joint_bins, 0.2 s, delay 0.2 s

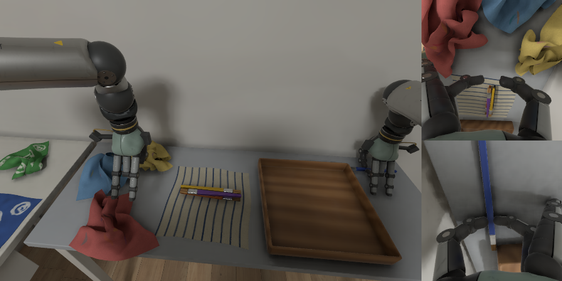R joints 99 30 -139 34 -69 41 -82, 658 -489 1, -2 1 -100, -100 -1 2, 7, tips 0 -15 128, 23 96 135, 0 10 130, -23 96 135. L joints 123 42 -120 108 -76 20 -28, 512 245 107, 0 1 -100, 100 -2 0, 24, tips 0 22 129, 23 -101 131, 0 -20 130, -23 -102 129. Torso joints 615. Base. Camera 139 7 551, 75 7 -65, 9 -100 0

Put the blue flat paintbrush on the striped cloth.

131 129 129 131 126 126 128 0 128 128 128 128 128 128 128 128 128 128 128 128 128 128 128 128 128 128 128 49 128 128 128 128 128 128 128 128 128 128 128 128 128 128 128 128
